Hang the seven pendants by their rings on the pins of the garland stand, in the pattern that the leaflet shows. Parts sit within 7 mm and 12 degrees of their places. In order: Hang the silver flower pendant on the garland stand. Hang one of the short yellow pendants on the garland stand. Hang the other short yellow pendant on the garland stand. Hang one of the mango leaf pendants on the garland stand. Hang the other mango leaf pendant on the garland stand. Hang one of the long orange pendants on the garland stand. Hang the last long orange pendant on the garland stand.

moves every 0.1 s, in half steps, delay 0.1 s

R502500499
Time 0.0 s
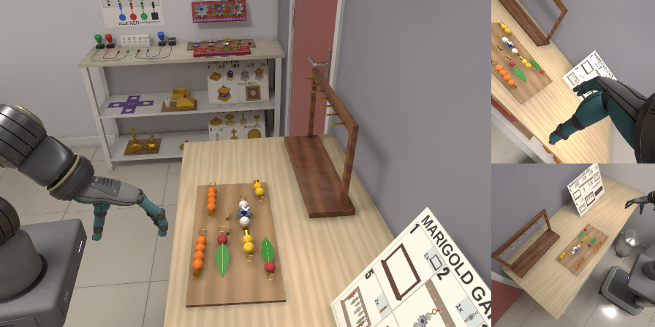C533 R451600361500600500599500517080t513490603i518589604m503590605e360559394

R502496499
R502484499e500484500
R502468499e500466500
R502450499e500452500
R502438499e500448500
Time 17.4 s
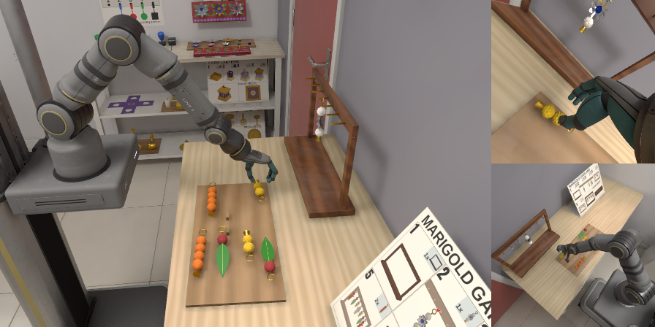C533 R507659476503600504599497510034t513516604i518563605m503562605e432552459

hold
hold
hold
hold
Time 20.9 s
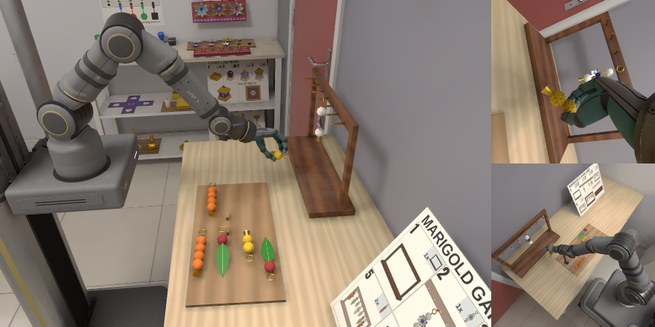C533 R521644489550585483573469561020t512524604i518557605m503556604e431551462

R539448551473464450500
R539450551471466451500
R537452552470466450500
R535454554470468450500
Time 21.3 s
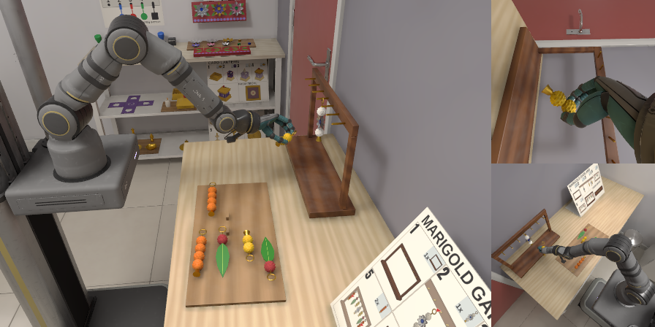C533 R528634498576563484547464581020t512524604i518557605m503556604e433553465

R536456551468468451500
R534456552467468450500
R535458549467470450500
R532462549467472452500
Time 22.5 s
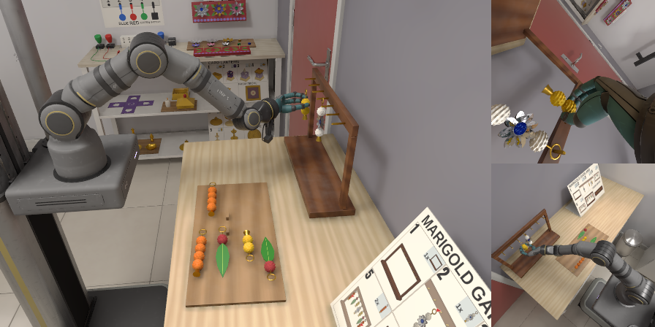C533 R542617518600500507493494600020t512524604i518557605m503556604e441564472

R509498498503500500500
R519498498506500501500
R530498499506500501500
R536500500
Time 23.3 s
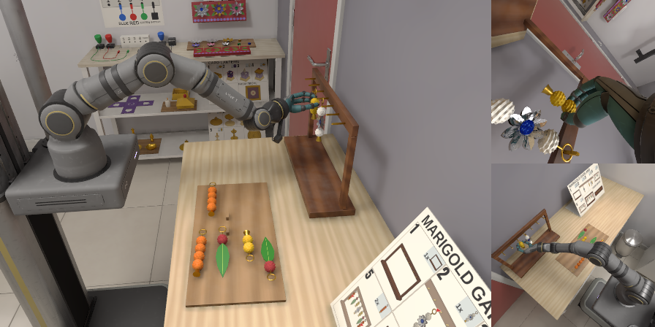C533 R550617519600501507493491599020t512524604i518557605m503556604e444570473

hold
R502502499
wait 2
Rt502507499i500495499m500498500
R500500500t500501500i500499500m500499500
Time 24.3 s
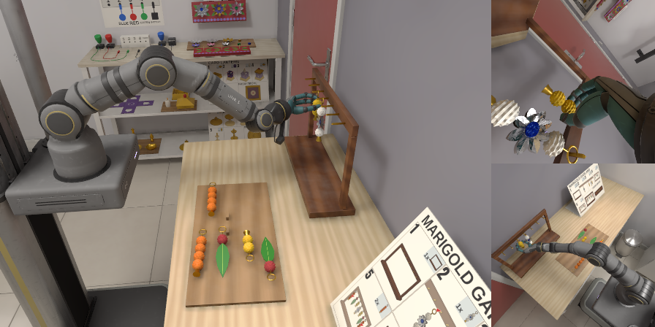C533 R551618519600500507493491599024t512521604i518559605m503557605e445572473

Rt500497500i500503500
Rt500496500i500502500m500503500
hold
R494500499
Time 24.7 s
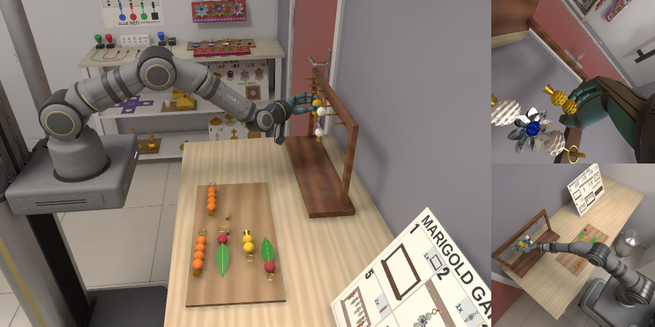C533 R551618519600500507493491599030t512518604i518562605m503561605e445572473

R486498498m501501500
R468498498501500502500
R448498493503502503500
R427504482506508511500
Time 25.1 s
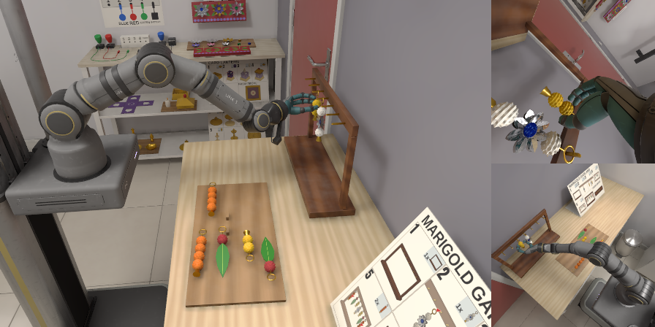C533 R548618519600501507493491599032t512517604i518562605m504562605e444570473

R414512467510514522500
R410520446518524535500
R417530428521530545500
R427536415525536550500
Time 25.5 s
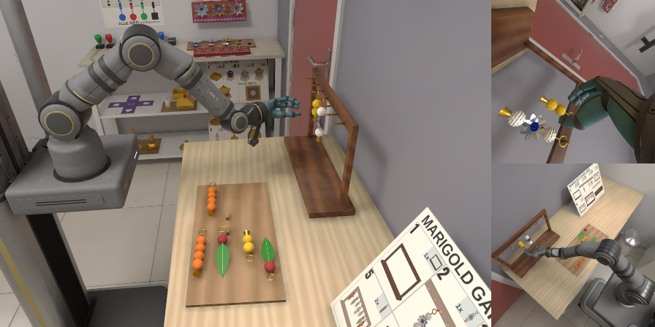C533 R533621512599515498504484599032t512517604i518562605m504562605e437559471

R437540407526538551500
R447542402526540551500
R453544397526540551500
R457544393526542551500
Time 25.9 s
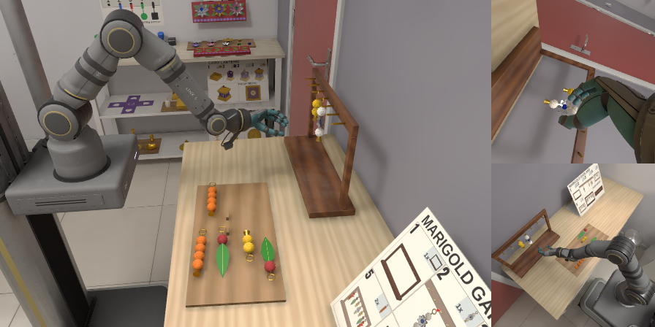C533 R522629496587545481532475591032t512517604i518562605m504562605e430550467

R461544391526542548500
R464542388526544548500
R465542387526544546500
R466542384526544546500
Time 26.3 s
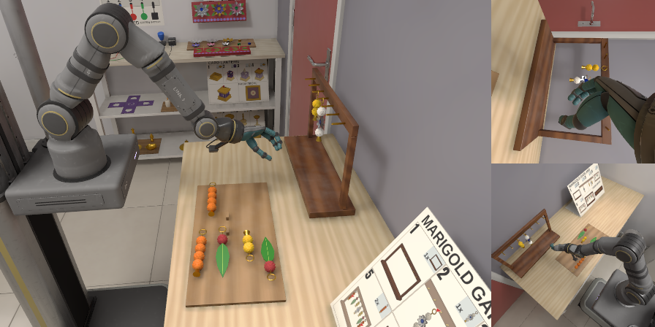C533 R515638476564571471561476575032t512517604i518562605m504562605e425546462

R466542381527544543500
R468542377527544540500
R468542374529546539500e492510427
R470540373530544535500
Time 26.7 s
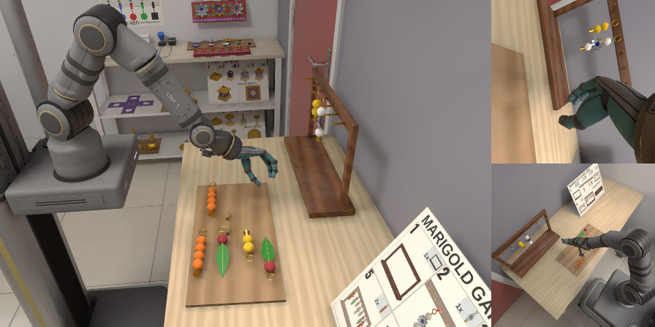C533 R508646456536589471583483553032t512517604i518562605m504562605e423545454

R469538376531542532500
R470536380530540527500
R470536383530538525500
R473534393529534517500
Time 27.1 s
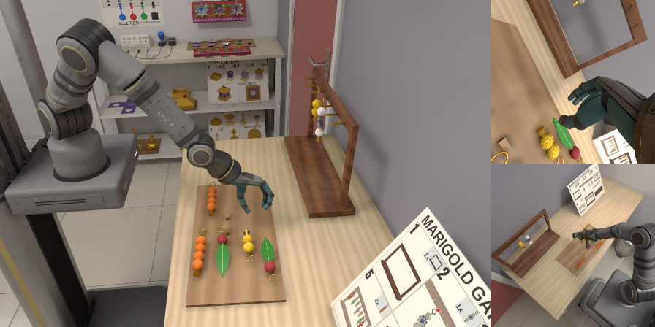C533 R502653435512598482596494527032t512517604i518562605m504562605e420549438

R476534406528530513500
R483530431523522510500
R489528458516514507500
R495520478508508504500
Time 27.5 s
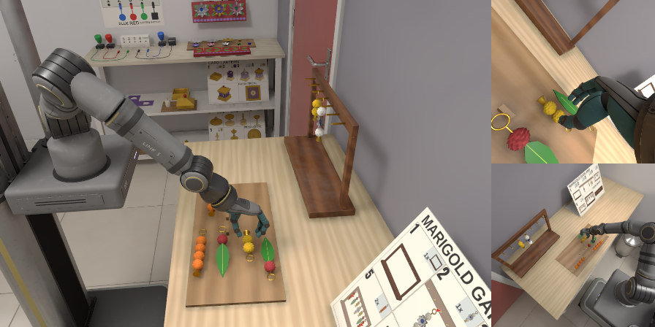C533 R497659420501600497599499510032t512517604i518562605m504562605e414558421

hold
hold
hold
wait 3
R501500502
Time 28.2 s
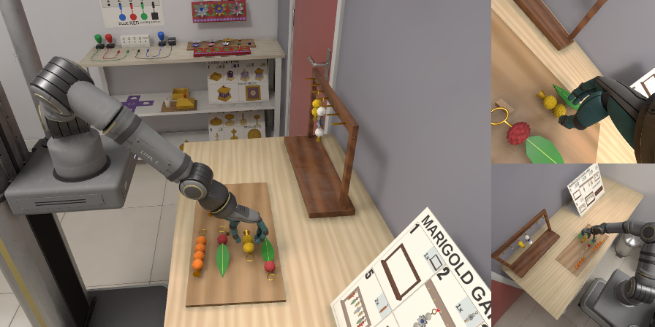C533 R497661418500600500600500507032t512517604i518562605m504562605e413561418

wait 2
R501500502t500499500i500501500
R501510502m500501500
R503522503501498502500
R504534502
R503538500
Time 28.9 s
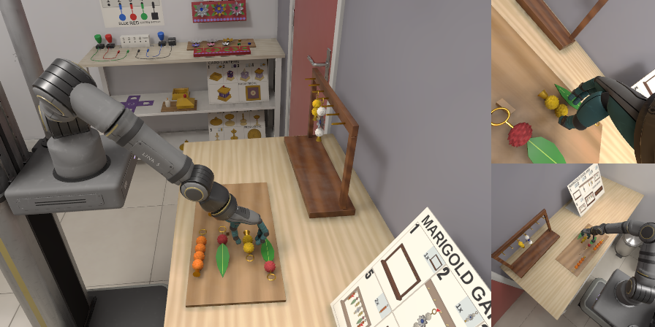C533 R497663419500600500600500508034t512516604i518563605m504563605e414562418

R500532500
R500522500
hold
hold
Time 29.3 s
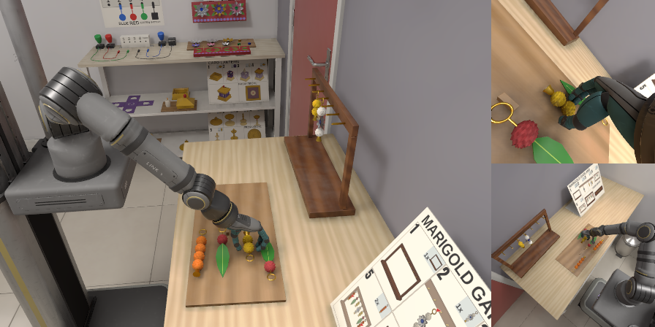C533 R497668419499600500600501508034t512516604i518563605m504563605e416566417

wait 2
Rt501505500i500495500m500495500
Rm500491500
Rt500505500i500495500m500496500
Rt500504500i500495500m500496500
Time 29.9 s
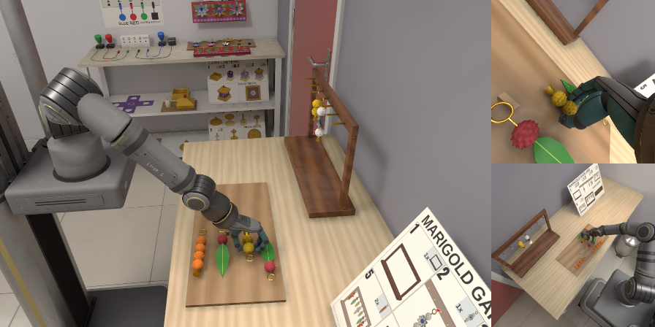C533 R497669419500600500600500508027t513519604i518559605m504559605e417566417

Rt500501500i500499500m499500500
Rt501505499i499497499m500498499
Rt501511497i499494498m500496499
Rt501514496i499491497m500495498
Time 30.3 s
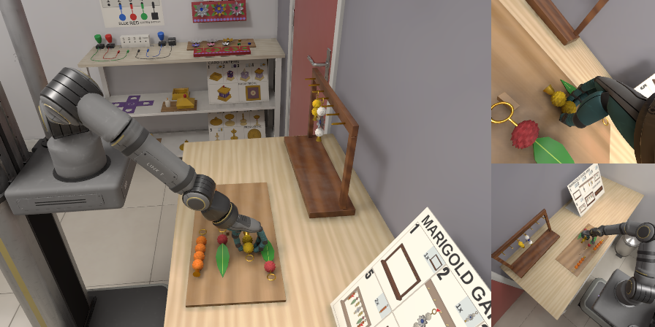C533 R497669419500600500600500508023t513521605i518557605m503557605e417566417

R500494500
R500484500t501513497i500490498m500494499
R502468506499498496500
R507454515494492489500
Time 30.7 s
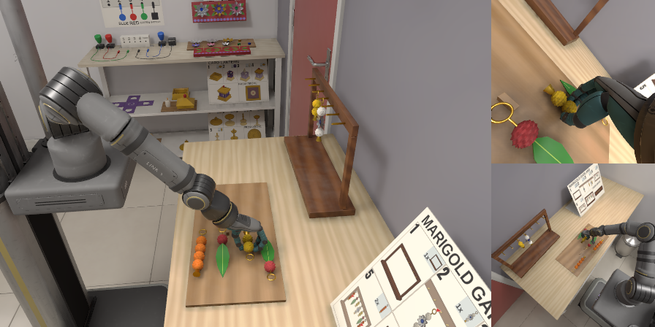C533 R497668419500600500600500508021t513522604i517556605m503556605e416566417

R515446531486482480500t501514496m501496498
R526442554477472472500
R535442572472466466500
R541442585469462461500
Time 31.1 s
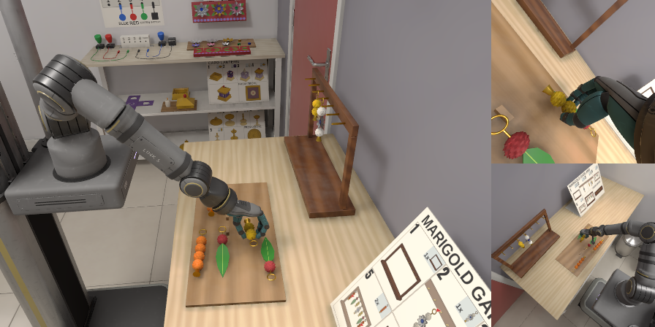C533 R500659423510599494598491517021t513522604i518556605m504555605e414560420

R544444590469460458500
R546446592468460457500
R547448590469460455500
R549448589469462455500
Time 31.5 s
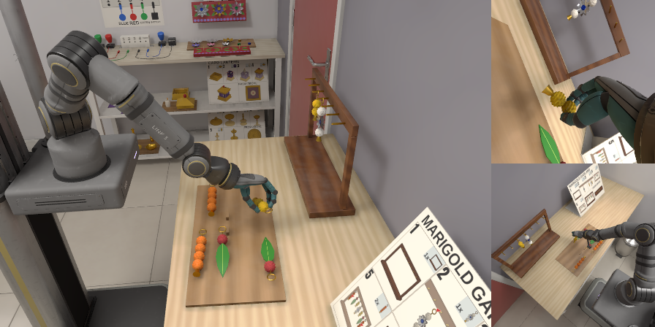C533 R508649438536591481587474543020t512522604i518556605m504555605e419552431

R549450589469462455500
R549450589466462455500
R550452588466462455500
R550452588466462455500
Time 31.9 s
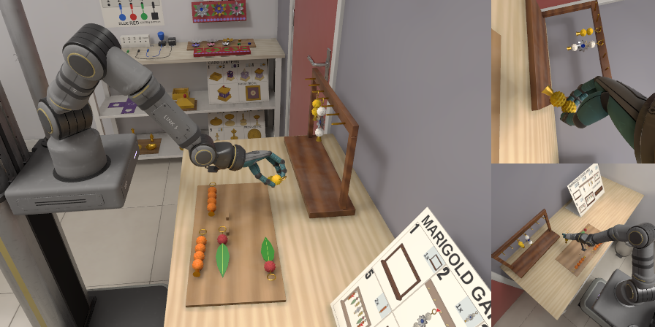C533 R517640453564573477565464567020t512522604i518556605m504555605e423552438

R552452587468462454500
R552452584468462454500e533528512
R554454583467464452500
R552454581465464454500
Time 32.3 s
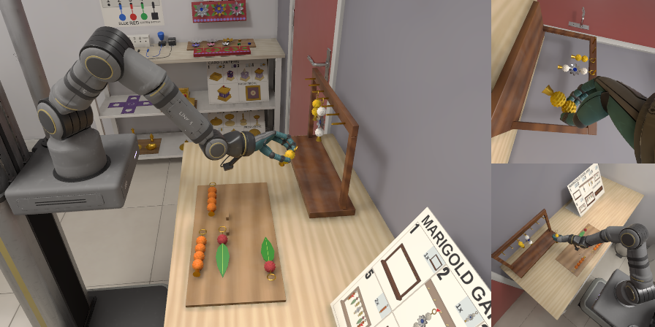C533 R527630469586548482538465586020t512522604i518556605m504555605e429555442

R554456580465464454500
R553458575466466455500
R550464565469470461500
R543470553472474466500
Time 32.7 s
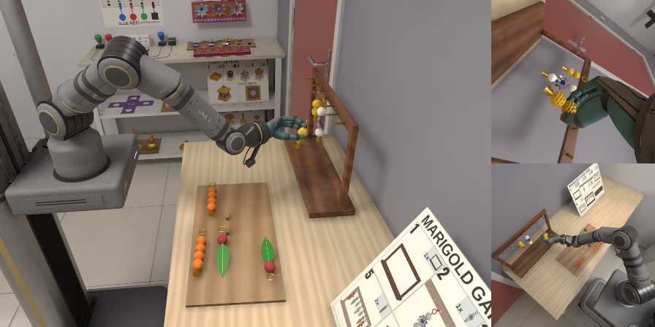C533 R537622483598519494510478597020t512522604i518556605m504555605e435560445

R532478536479480474500
R520486522485486481500
R510492510491492489500
hold
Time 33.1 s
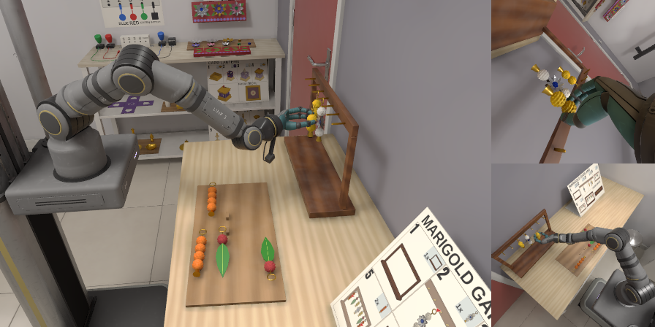C533 R543617491600502506494492600020t512522604i518556605m504555605e439565448

hold
hold
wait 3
R500500497t503514496i499491497
hold
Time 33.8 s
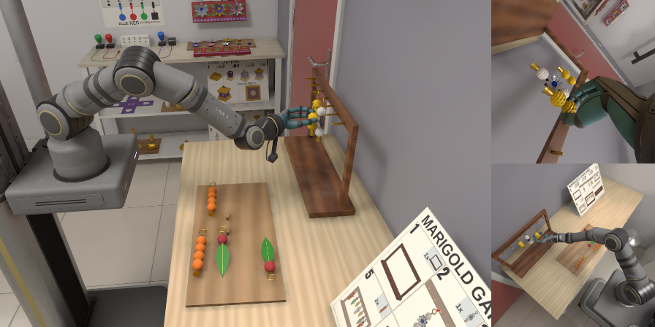C533 R544617492600500508492494600020t512522604i518556605m504555605e440566448

hold
R512500498500500503500
R522500498499500506500
R533500499
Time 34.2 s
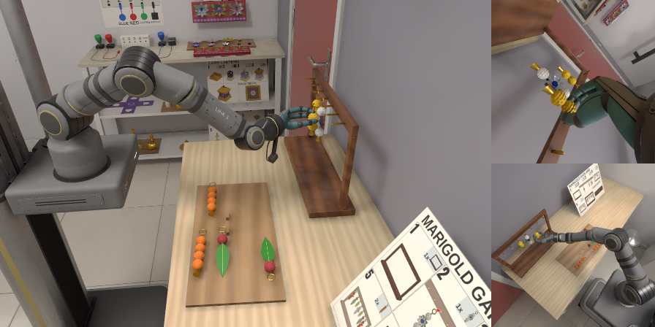C533 R544617491600500508492494600021t514522604i518556605m504555605e440566448

R537500501
R535500502
R530504502
R521506501
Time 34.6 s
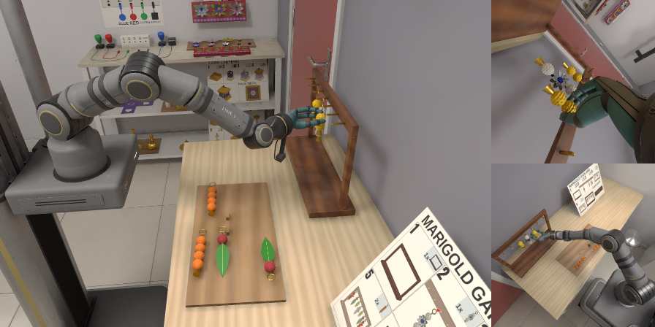C533 R550617492600502508492494600020t514522604i518556605m504555605e442570450

R511506501
R506504501t500514496m500496499
R502502499
hold
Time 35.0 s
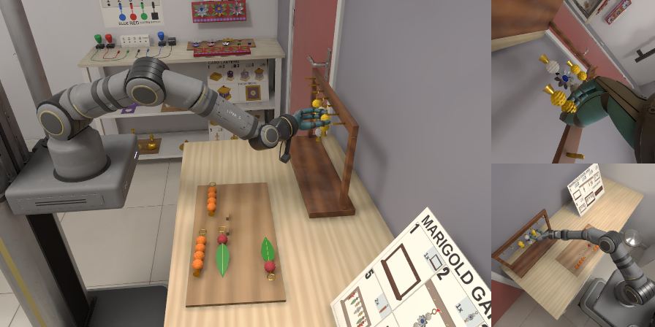C533 R553618492600502508492494600020t513522604i518556605m504555605e444573451

hold
R499500498t501510498i500493498m500496499
Rt501503499i500498499m500499499
Rt500499500i500501500m500501500
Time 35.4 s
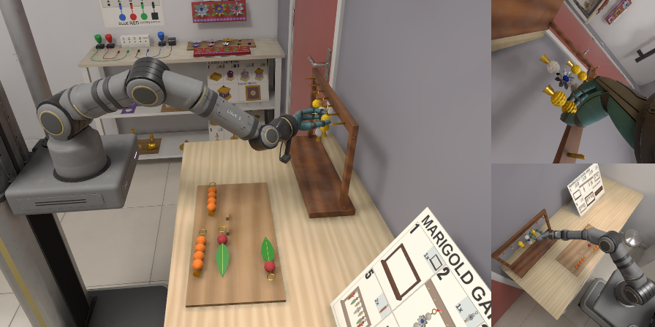C533 R553618492600502508493494600021t512522604i518556605m504556605e444573451

R500500500t500499500i500501500m500502500
Rt500499500i500502500m500502500
Rt500498500i500502500m500503500
Rt500496500i500504500m500505500
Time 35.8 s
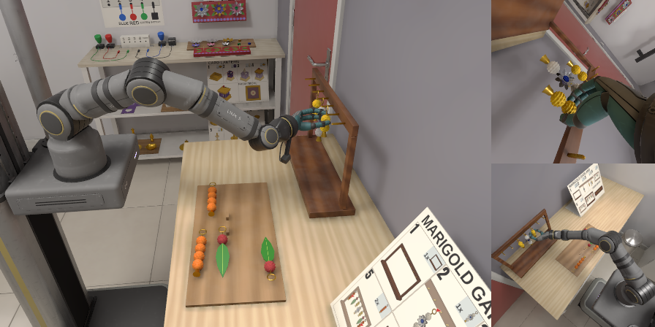C533 R553618492600502508493494600025t512520604i518558605m503557605e444573451

hold
hold
hold
hold
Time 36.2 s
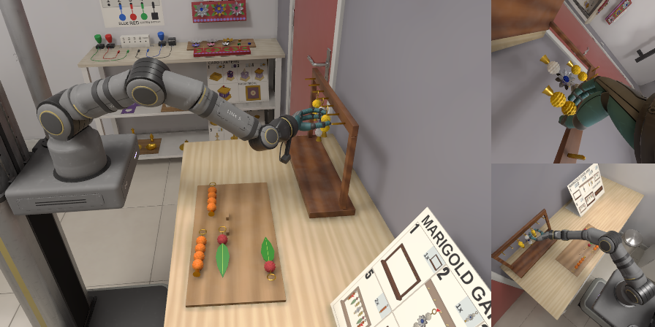C533 R553618492600502508493494600032t512517604i518562605m503562605e444573451

R493498498
R482498497
R459498494
R438500493503502503500
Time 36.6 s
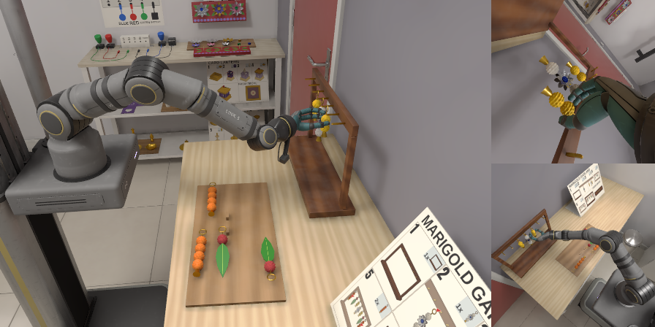C533 R551618492600502507493494600033t512517604i518562605m503562605e443572451

R419504483507510512500
R406512470513518523500e450432473
R405524453519528533500
R411532441524536542500
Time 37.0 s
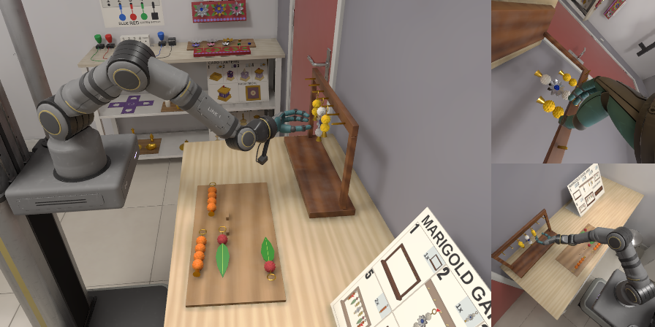C533 R537620488599510501500489599033t512517604i518562605m503562605e437562447

R422540432526540546500
R429544428528542547500
R436546423526544546500
R439546421526546546500
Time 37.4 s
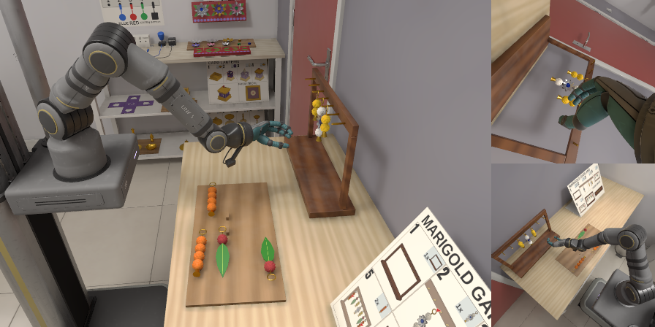C533 R523628476591537482528477593033t512517604i518562605m503562605e429553445

R440548420525548544500
R442548418525548544500
R443550417527548543500
R442550416527550540500
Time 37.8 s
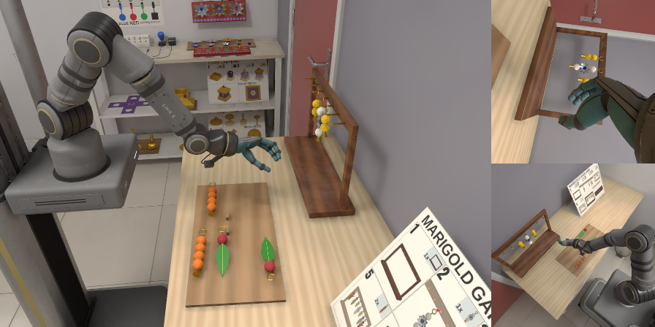C533 R512637461570563467559475577033t512517604i518562605m503562605e423547445

R439550415527550540500
R438548414526550538500
R435550413527552537500
R433550413528552534500
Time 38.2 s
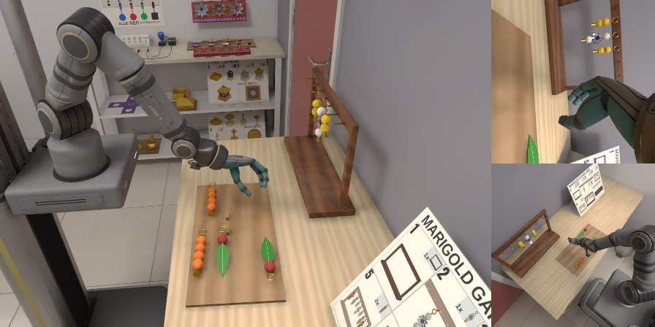C533 R501646446542583462584482552033t512517604i518562605m503562605e419545444

R429550416528552531500
R430548420527548530500
R436542431523544525500
R446536446521536519500
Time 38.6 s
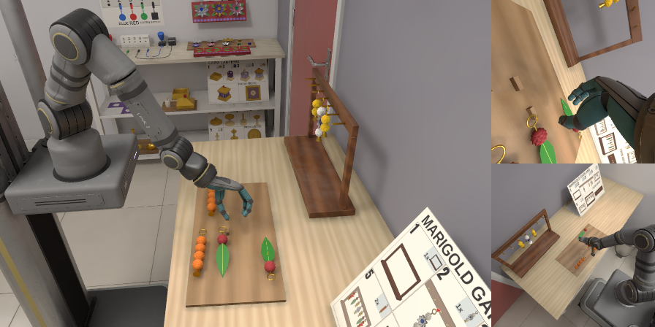C533 R488655432514594469597493522033t512517604i518562605m503562605e417545441

R463526463514526514500
R477518478510516510500
R490510490505508506500
hold
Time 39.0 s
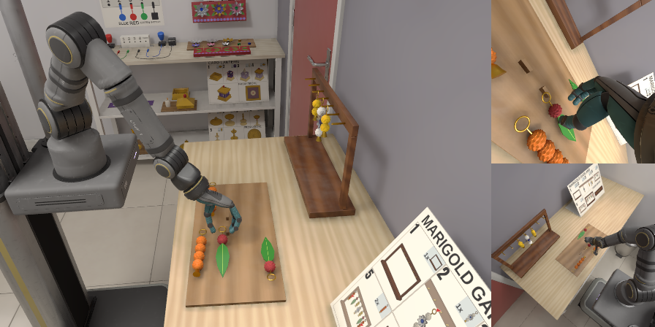C533 R481660426502597476600500506033t512517604i518562605m503562605e416546439

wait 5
R501500502
hold
hold
hold
R502512499t500497500i500503500m500502500
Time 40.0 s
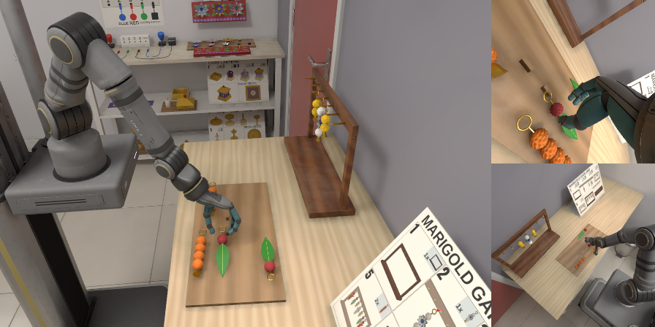C533 R481661426501597476600500506033t512517604i518562605m503562605e416546439

R502524499502502499500t500496500i500504500m500504500
R502536499m500503500e517526476
R502538499
R502532499
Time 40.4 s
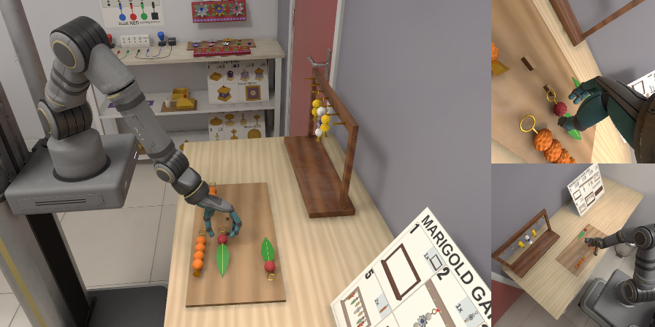C533 R481664426501597477600500505039t512513604i518565605m503565605e418548437

R502522499
hold
hold
hold
